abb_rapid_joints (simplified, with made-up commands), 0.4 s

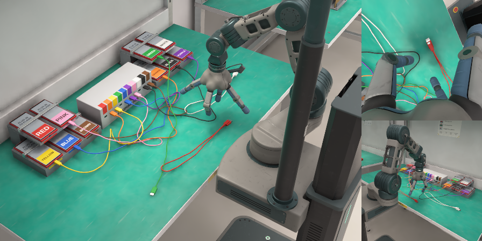R joints 103 -111 12 121 0 45 -92, 350 -118 89, 3 0 -100, -17 99 0, 65, tips 0 -39 158, 124 0 138, 0 46 158, -124 0 138. Torso joints 561. Base. Camera -368 1107 1201, 44 -63 -64, -82 -58 0
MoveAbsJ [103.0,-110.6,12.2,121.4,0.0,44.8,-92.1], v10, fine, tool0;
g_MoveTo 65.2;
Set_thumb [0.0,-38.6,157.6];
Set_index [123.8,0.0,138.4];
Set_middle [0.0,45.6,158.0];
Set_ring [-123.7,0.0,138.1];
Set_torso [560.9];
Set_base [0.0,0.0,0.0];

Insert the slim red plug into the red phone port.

MoveAbsJ [104.0,-111.0,11.8,122.1,0.6,43.5,-77.6], v20, fine, tool0;
g_MoveTo 32.1;
Set_thumb [0.0,-26.0,157.6];
Set_index [124.3,0.0,138.2];
Set_middle [0.0,24.7,158.1];
Set_ring [-123.4,0.0,138.7];
Set_base [0.1,0.0,0.0];
